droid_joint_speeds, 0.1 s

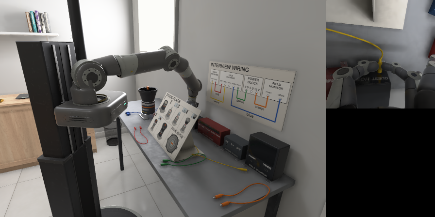R joints -40 77 28 55 -42 66 -79, 454 576 37, -14 3 -99, -54 83 10, 4, tips 0 -16 157, 30 126 156, 0 11 159, -30 113 167. Torso joints 874. Base. Camera 463 -691 579, -14 93 -33, 99 15 1

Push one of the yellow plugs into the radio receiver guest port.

[-0.02, 0.05, -0.01, -0.12, -0.01, 0.07, -0.06, 1.00, 0.000, 0.000, 0.000, 0.000, 0.000, 0.000, 0.000, 0.000, 0.000, 0.000, 0.000, 0.000, 0.000, 0.000, 0.000, 0.00]
